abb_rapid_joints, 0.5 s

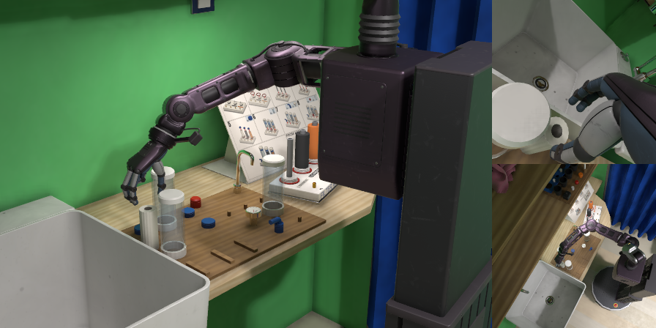R joints 86 17 -108 75 107 -36 -25, 542 65 140, 0 0 -100, 28 96 0, 54, tips 12 6 104, 20 72 105, 5 72 105, -8 34 55, -18 33 50. Torso joints 720. Base. Camera -425 1012 733, 55 -75 -36, -81 -59 0
MoveAbsJ [86.3,16.8,-107.5,75.0,106.9,-36.4,-25.2], vmax, fine, tool0;
g_MoveTo 53.6;
Set_thumb [12.2,6.1,104.5];
Set_index [20.2,72.4,105.2];
Set_middle [4.7,72.1,105.1];
Set_ring [-8.5,33.7,55.1];
Set_little [-18.0,33.0,49.9];
Set_torso [720.1];
Set_base [0.0,0.0,0.0];

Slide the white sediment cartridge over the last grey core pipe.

MoveAbsJ [84.3,16.5,-107.4,73.5,106.4,-35.6,-26.6], vmax, fine, tool0;
g_MoveTo 53.5;
Set_thumb [12.3,6.2,104.5];
Set_index [20.5,72.4,105.1];
Set_middle [4.7,72.0,105.1];
Set_ring [-8.5,33.6,54.5];
Set_little [-17.4,33.4,49.2];
